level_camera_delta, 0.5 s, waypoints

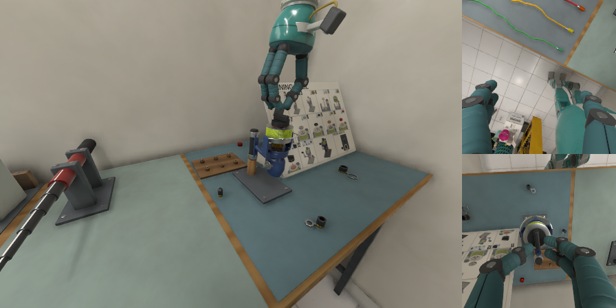R 105 42 335, -6 100 -2, -88 -6 -47, 16, tips 0 -17 146, 12 16 147, -12 16 147. L -369 -65 -212, 0 100 1, 62 0 78, 126, tips 0 75 145, 12 -74 147, -12 -74 147. Base. Head -46 26. Camera 274, 0 43 90, 100 0 0

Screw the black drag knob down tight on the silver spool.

R500520500501498500501t500500500i500500500m500500500 L500500500
